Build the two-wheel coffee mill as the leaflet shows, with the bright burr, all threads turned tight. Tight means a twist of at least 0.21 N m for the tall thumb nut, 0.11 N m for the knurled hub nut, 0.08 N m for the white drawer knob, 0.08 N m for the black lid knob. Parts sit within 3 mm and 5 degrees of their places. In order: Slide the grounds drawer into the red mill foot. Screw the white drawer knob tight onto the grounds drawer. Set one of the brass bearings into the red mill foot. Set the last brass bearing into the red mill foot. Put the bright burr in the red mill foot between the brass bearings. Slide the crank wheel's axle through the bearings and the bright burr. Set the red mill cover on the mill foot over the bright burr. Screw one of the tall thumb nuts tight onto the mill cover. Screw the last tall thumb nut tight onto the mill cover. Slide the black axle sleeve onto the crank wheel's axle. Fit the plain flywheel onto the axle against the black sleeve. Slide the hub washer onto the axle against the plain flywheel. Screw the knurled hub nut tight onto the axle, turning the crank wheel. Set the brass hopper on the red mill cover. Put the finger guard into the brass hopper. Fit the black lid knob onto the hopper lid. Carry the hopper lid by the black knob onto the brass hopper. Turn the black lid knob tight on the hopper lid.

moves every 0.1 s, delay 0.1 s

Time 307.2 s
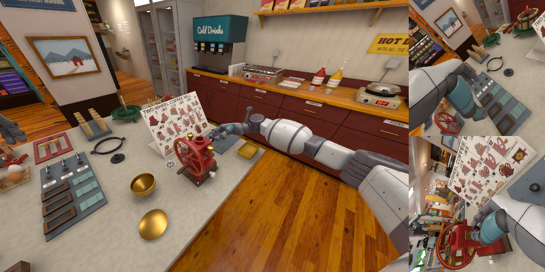C538 R514608387431502428435542563011t521542653i534573655m508574654e627586311 L358567323500600499546499411083t522494653i534391655m509391654e332534192 E482537

R496500495
R496500495
R496500496
R496500496
R496500496
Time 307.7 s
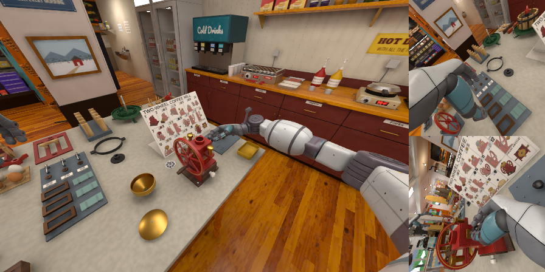C538 R513608384431502428435542563011t521542653i534573655m508574654e628587310 L358567323500600499546499411083t522494653i534391655m509391654e332534192 E482537

R496500496
R496499496
R496500496
R496500496
R496500495
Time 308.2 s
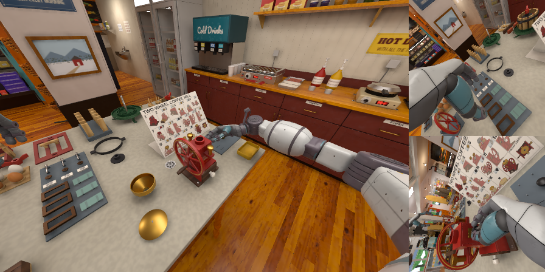C538 R510608382431502428435542563011t521542653i534573655m508574654e628587310 L358567323500600499546499411083t522494653i534391655m509391654e332534192 E482537

R496500495
R496500495
R496500496
R496500496e502497499
R496500496
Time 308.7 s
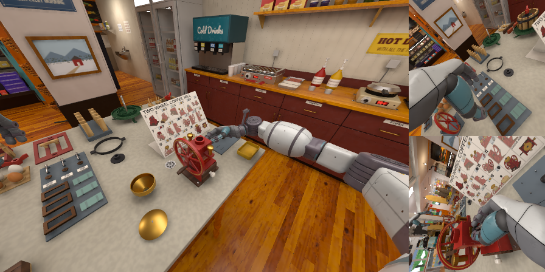C538 R508608380431502428435542563011t521542653i534573655m508574654e629587309 L358567323500600499546499411083t522494653i534391655m509391654e332534192 E482537

R496500496
R497500496 L500500500
hold
R500500500 L500500500
hold
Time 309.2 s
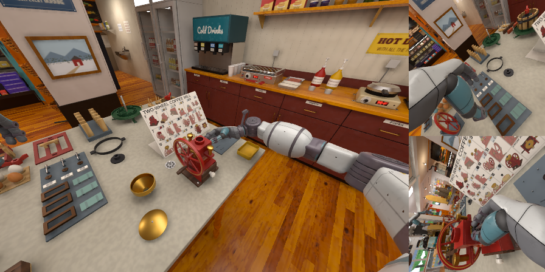C538 R507608379431502428435542563011t521542653i534573655m508574654e629587309 L358567323500600499546499411083t522494653i534391655m509391654e332534192 E482537

hold
hold
hold
hold
Rt501509498i499494499m500495498
Rt500503499i500498499m500498499
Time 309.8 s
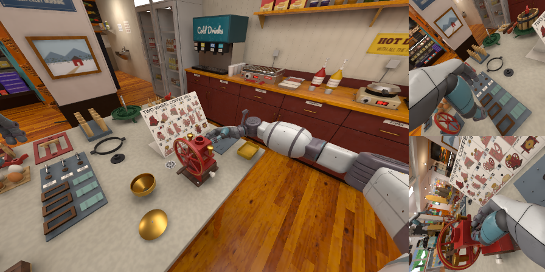C538 R507608379431502428435542563011t521542653i534573655m508574654e629587309 L358567323500600499546499411083t522494653i534391655m509391654e332534192 E482537

Rt500499500i500501500m500501500
hold
Ri500501500m500501500
Rt500499500i500501500m500501500
Rt500497500i500503500m500503500
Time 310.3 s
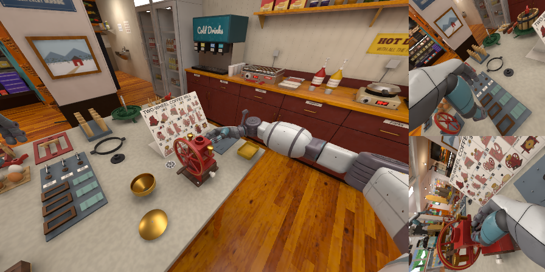C538 R507608379431502428435542563015t521540654i534575655m508575655e629587309 L358567323500600499546499411083t522494653i534391655m509391654e332534192 E482537

Rt501493500i500509500m500508500
Rm500508500
Rt500496500i500505500m501505500
Rt500499500
E509500
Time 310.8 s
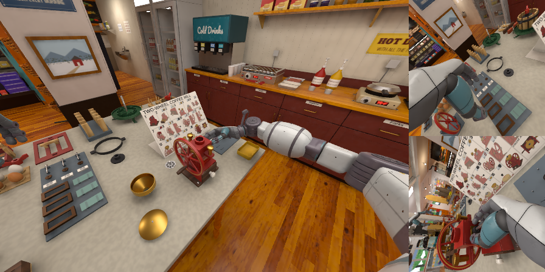C538 R507608379431502428435542563029t521533654i534583655m509583655e629587309 L358567323500600499546499411083t522494653i534391655m509391654e332534192 E482537

Rm500499500 E532500
E566500
E599500
E618500
E618500
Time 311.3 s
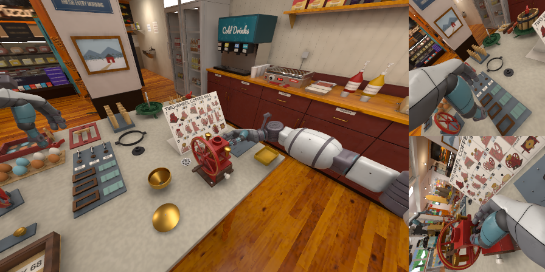C538 R546608372415502448453542578029t521533654i534583655m509582654e646587273 L387567356499600499522499402083t522494653i534391655m509391654e329534235 E497537

E597500
E562500
hold
hold
hold
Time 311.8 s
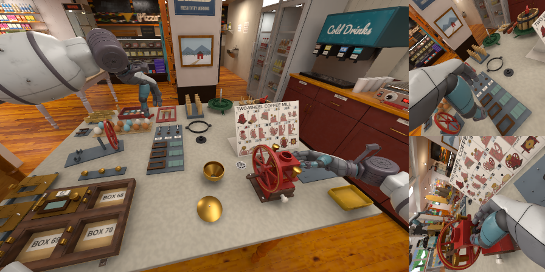C538 R599608342401502485487542590029t521533654i534583655m509582654e652587211 L446567389499600500482499402083t522494653i534391655m509391654e346534300 E520537

hold
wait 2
R505500501 L493502502500502500500t500497500i500502500m500502500
R512500502 L484504506500505500500t500494500i500505500m500506500
R523500504 L468509511500510500500t500491500i500508500m500509500
R531499505 L456512516500514500500t500489500i500510500m500511500
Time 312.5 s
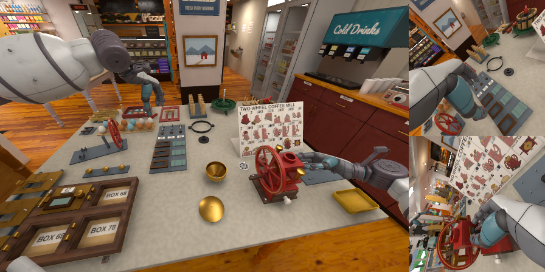C538 R603608341401502486488542590029t521533654i534583655m509582654e652587211 L444568390499600500477499403076t522490653i534394655m509394654e344536298 E520537

R537498506501500499500 L445516519500517499500t499489500i500511500m500511500
R537495504503498497500 L441516521500518499500t499490500i500511500m500511500
R533487499508494490500e503486512 L440517521500518499500t500491500i500506500m500505500
R527477494513489482500e506477511 L441516522501519500500t500498500i500505500m500505500
R523468491518486476500e508471508 L440517522501519500500t500498500i500504500m500503500
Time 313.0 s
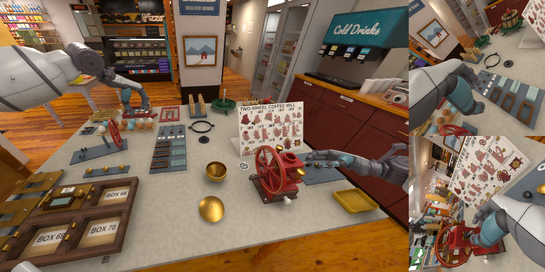C538 R620605342402511482487536592029t521533654i534583655m509582654e653582216 L417576401500600499449499414047t521475653i534408655m509408654e337540287 E520537

R520466488519485474500 L439517521501519500500t500502500i500501500m500501500
R519465486520484473500 L439518521500519500500t500493499i499504499m500503499
R518465485520484473500 L441517521500519501500t500499500i500501500m500501500
R517465486521483473500 L442517521501519501500t500498500
R517465485520483473500e508471492 L443516521501518501500t501493499i500504499m500504499e513495523
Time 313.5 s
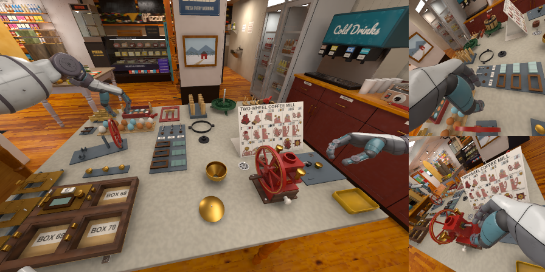C538 R631591334426560471474514595029t521533654i534583655m509582654e657569216 L388585412500600499424499435040t521472653i533412654m509412654e339541291 E520537

R516466484520484473500 L449514518500516501500t500499500i500499500m500500501
R516467483520484473500 L458511516500514501500t500501500i500499500m500499500
R517467483520484473500 L471509510500510501500
R517468483520484474500 L482505507500506501500m500499500
R514472484518486476500 L492502503
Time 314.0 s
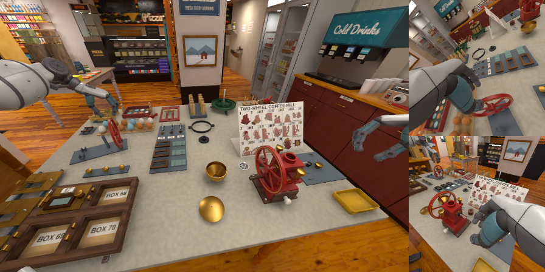C538 R641575327471594483451501587029t521533654i534583655m509582654e660557207 L366591420501600500411501455040t521472653i534412654m509412654e346540301 E520537

R512476485515488480500
R508483489511491486500
R505490493507494491500
R503497498
hold
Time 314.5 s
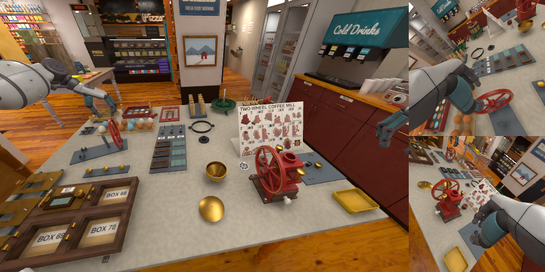C538 R646566322499600500438499578029t521533654i534583655m509582654e661554200 L365591421500600499410500456040t521472653i534412654m509412654e347540302 E520537

R500500501
hold
hold
hold
L500507500500501500500
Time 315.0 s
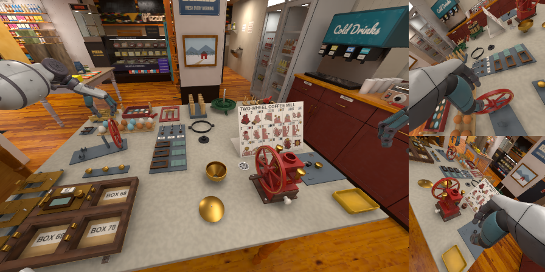C538 R647566322500600501437499578029t521533654i534583655m509582654e661554200 L365591420500600499410500456040t521472653i534412654m509412654e347540302 E520537

L501515499500502501500
L501523499
L501524499500501500500t500499500i500501500m500502500
L500520500t500496500i500504500m500505500
L500513500m500505500
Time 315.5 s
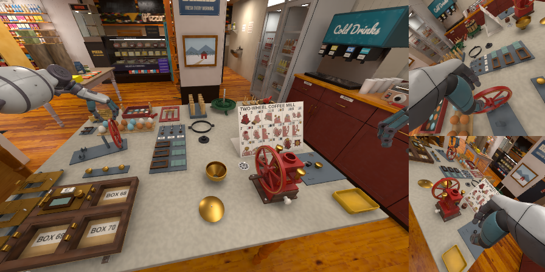C538 R647566322500600500437499578029t521533654i534583655m509582654e661554200 L366598420499600499409499458040t521472653i534412654m509412654e346542302 E520537

L500506500t500496500i500504500m500505500
Lt500497500i500504500m500505500
Lt500497500i500504500m500505500
Lt500497500i500504500m500505500
Lt500497500i500505500m500505500
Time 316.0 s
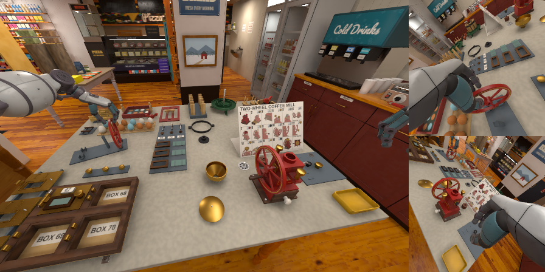C538 R647566322500600501437499578029t521533654i534583655m509582654e661554200 L366602420500600499409499458026t522467653i534419654m509421655e347543302 E520537

Lt500497500i500505500m500505500
Lt500496500i500505500m500505500
Li500505500m500505500
Lt500496500i500505500m500505500
L500501500500501500500t499496500i500505500m500506500
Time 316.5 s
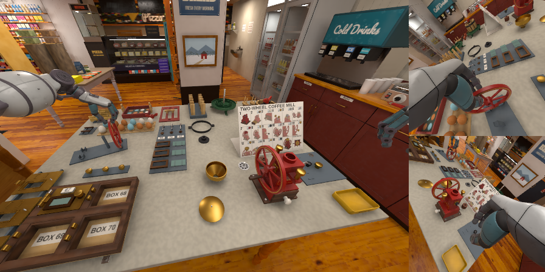C538 R647566322500600500437499578029t521533654i534583655m509582654e661554200 L366602420500600499409499458014t522462653i534426655m509428655e347543302 E520537

Lt499496500i500505500m500506500
L500500500500500500500t500501500i500505500m500500499
Lt500501500i500506500
Lt501487497i499505498m499507497
Lt502473491i497509495m499513494
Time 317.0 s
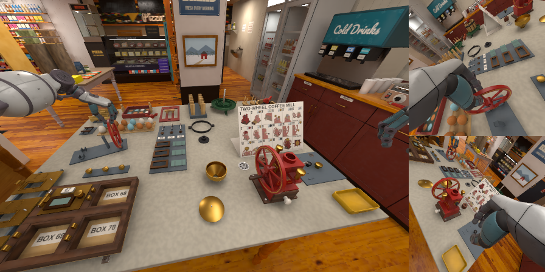C538 R647566322500600501437499578029t521533654i534583655m509582654e661554200 L366602420500600499409499459010t522462653i534432655m509431654e347543302 E520537

Lt504463486i496513493m499517493
Lt504466486i497515493m499516492
L500500500m497517492
E498500
Lm497517491 E482500
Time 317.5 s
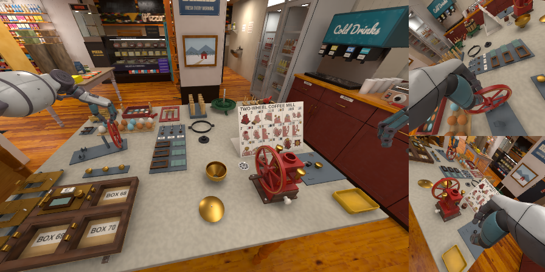C538 R647566322500600500437499578029t521533654i534583655m509582654e661554200 L366602420500600500409500459006t522458653i534432654m510432654e347543302 E520537

E452500
E417500
E387500
E374500
E379500
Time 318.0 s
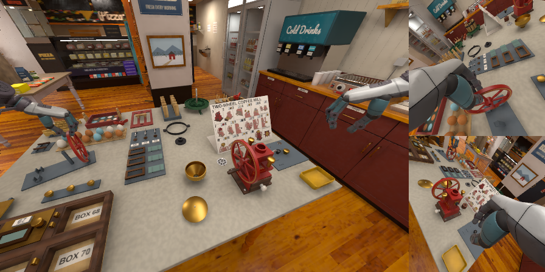C538 R618566356500600500420499560029t521533654i534583655m509582654e662554242 L321602380500600500422500437006t523458653i534432654m511432655e332543262 E505537

E403500
E439500
hold
hold
hold
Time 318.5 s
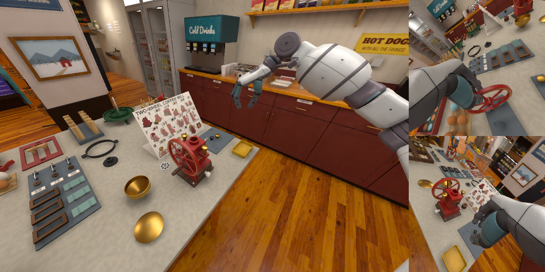C538 R546566396499600500401499517029t521533654i534583655m509582654e637554315 L270602283500600500459500409006t523458653i534432654m511432655e334543183 E478537

hold
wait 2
R508500497 L500495500
R519500494 L500488500t501467486i496514494m496518490
R538500488e525491475 L500475500
R554500484e533487465 L503463500
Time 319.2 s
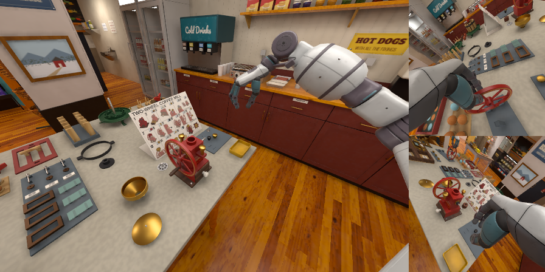C538 R550566395500600500401500516029t521533654i534583655m509582654e642552311 L270600282500600499460499408006t523458653i534432654m510432655e335542181 E478537

R565499480e537485457 L514454505
R568501479500500500500e536483454 L525456510
R568500479 L536459518500501500500
R566501480 L542466522500502500500e501494491
R559500482 L546466524500502500500e501493492
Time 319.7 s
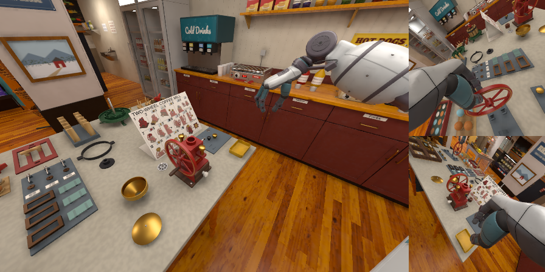C538 R580567385500600501401499516029t521533654i534583655m509582654e658544288 L280582286500600499459499409006t523458653i533431654m510433655e335539178 E478537

R551501485 L546466523500502500500e501493496
R537501489 L547466523500502499500e500494501
R524500493 L547466523500502499500t501468487e501493504
R511501497 L546466524e500492506
L546466524500502499500e500491508
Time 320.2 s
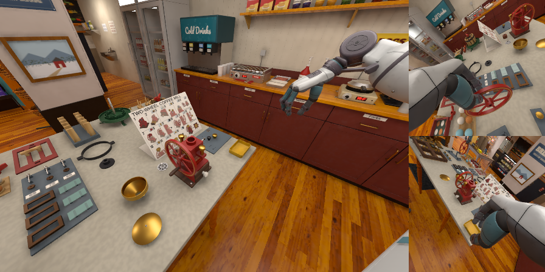C538 R600567378499600501401499516029t521533654i534583655m509582654e664539277 L303566297499600499457499410006t523458653i533431654m510433655e335535178 E478537

L546466523
L546466523500502499500
L546466523500502500500
L547466523
L548468523500502500500e500487518
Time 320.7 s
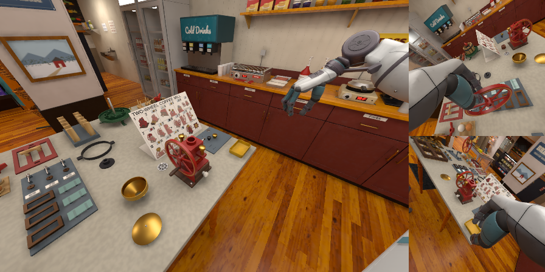C538 R600567378500600500401500516029t521533654i534583655m509582654e664539277 L326551308499600499454499411006t523458653i533431654m510433655e335531185 E478537

L548472523500502499500e501484518
L549476524
L550483524500501499500
L552487526501502500500t500468487i497514494m497519489
L552492526e502489523
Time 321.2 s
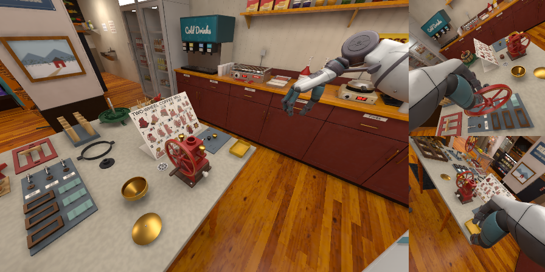C538 R600567378500600500401500516029t521533654i534583655m509582654e664539277 L348540319500600499453499412006t523458653i533431654m510433655e336525193 E478537

L553495526500502500500e503487525
L554496526500502499500e503489526
L555497526500502499500e504489528
L554497527e505489529
L554499526500502500500e507488533
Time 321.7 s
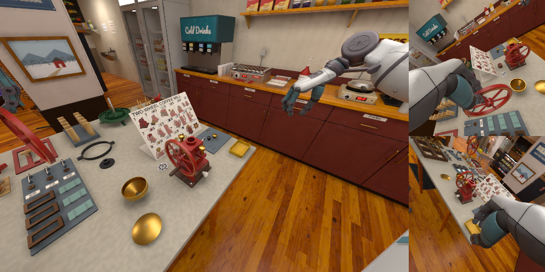C538 R600567378500600501401500516029t521533654i534583655m509582654e664539277 L377539333500600499449499414006t523458653i533432654m512433654e338519209 E478537

L554496527e508488534
L554497526500502500500e510486535
L554497526e511488536
L554497526501502500500i498513495m495519489e513487537
L554496526e515487538
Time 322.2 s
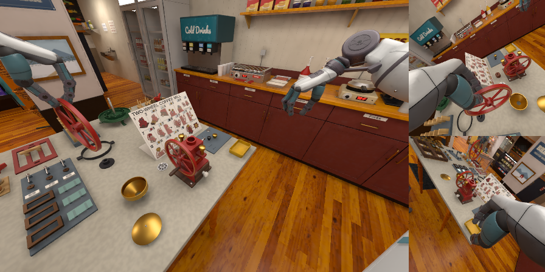C538 R600567378500600500401500516029t521533654i534583655m509582654e664539277 L401539344499600499448498415006t523458653i533432654m512433654e342513223 E478537

L554497526500502499500e518484539
L550498525e518487537
L533497516
L513497506501500500500
hold
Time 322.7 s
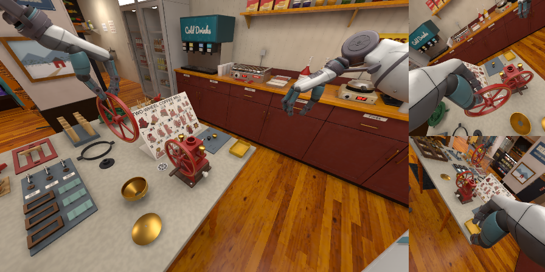C538 R600568378500600500401500516029t521533654i534583655m509582654e663539276 L426540356500600499445499416006t522458653i533431655m508433654e350508241 E478537

hold
hold
Lt500468487
L502497500
R503501500 L502497501
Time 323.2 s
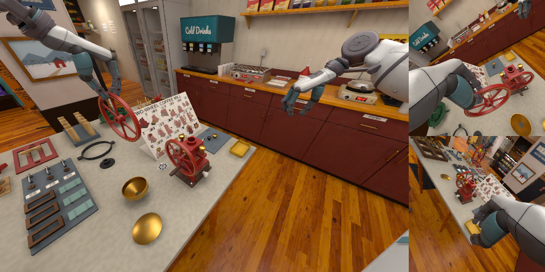C538 R600567378500600501401500516029t521533654i534583655m509582654e664539277 L426540356500600499445499416006t522458653i533431655m508433654e350508241 E478537

L501497500
hold
hold
hold
hold
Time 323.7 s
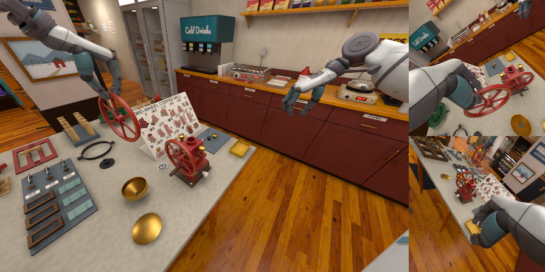C538 R601567378500600500401500516029t521533654i534583655m509582654e664539277 L426540356500600499445499416006t522458653i533431655m508433654e350508242 E478537

R500499499 L521497509500501501500
R499498499 L542496519500502501500e520489532
R500498500 L557496526t499469488e527485540
L558497528500502500500e529487540
L556497527e531490541
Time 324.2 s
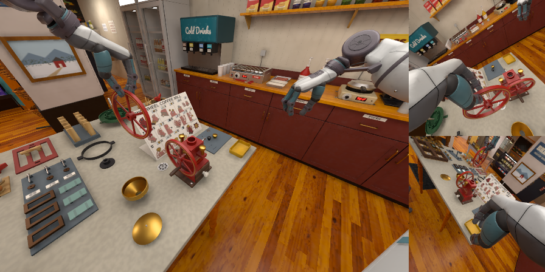C538 R600567378500600500401500516029t521533654i534583655m509582654e664539277 L439539362499600499444499417006t521458653i533431655m508433654e357505252 E478537

L554497525501502500500e533489539
L553496525501502500500e535490538
L554496525e537491537
L555497526501502500500e539492536
L555497526e541491534
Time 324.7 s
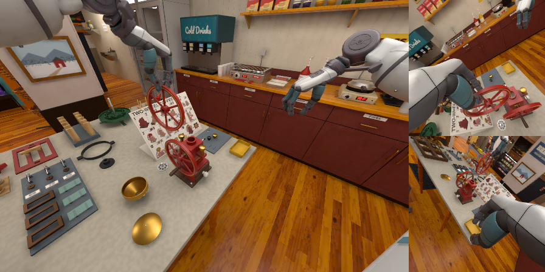C538 R600566378500600500401500516029t521533654i534583655m509582654e664539277 L469539376499600499441499419006t521459653i533432654m508433654e378499275 E478537

L554498526e543494534
L554497526500501500500e545496532
L553498525500502500500e546498530
L552499525501502500500e546500528
L547504523e542503525
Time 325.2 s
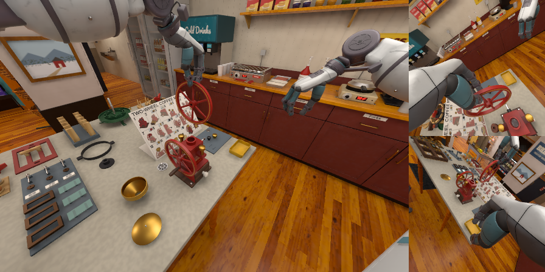C538 R600566378500600500401500516029t521533654i534583655m509582654e664539277 L496539388499600499439498421006t521459653i533432654m508433654e401498290 E478537

L540512519501501500500e536506521
L530523514501502500500e525512517
L521532510t500468487i498512496e515516513
L511543506501502500500e504520509
L505551503e498523507
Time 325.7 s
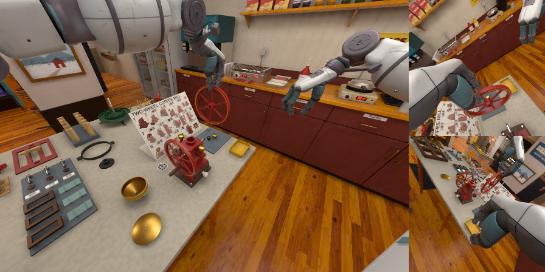C538 R600567378500600500401500516029t521533654i534583655m509582654e663539277 L512549396499600499437499422006t521459653i533432654m508433654e413503298 E478537

L501554500e494525506
L499554498500501500500e493525505
L498547497e493521504
L497540496500502500500e494517502
L497530495e494514501
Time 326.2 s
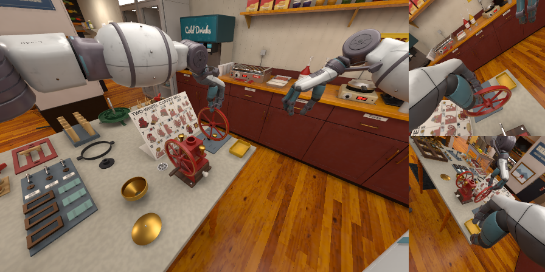C538 R600567378500600500401500516029t521533654i534583655m509582654e664539277 L513578396499600500435499424006t521459653i534432655m508433654e410516301 E478537

L496522494e494510500
L495512493e491506497
L494504491e491500496
L493500491e492497496
L493497491e491496495
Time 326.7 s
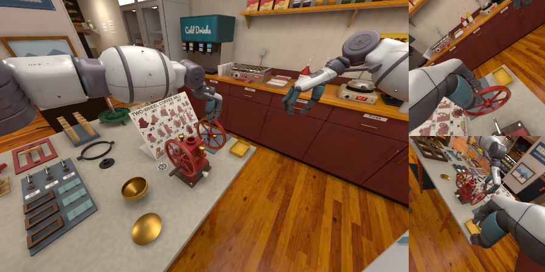C538 R600567378500600500401500516029t521533654i534583655m509582654e664539277 L511587394499600500434499424006t521459653i534432655m508433654e407520301 E478537

L493497491e491497495
L493497491e491497495
L494496492e493494495
L495497492t501468487i498511495m499520488
L497496495
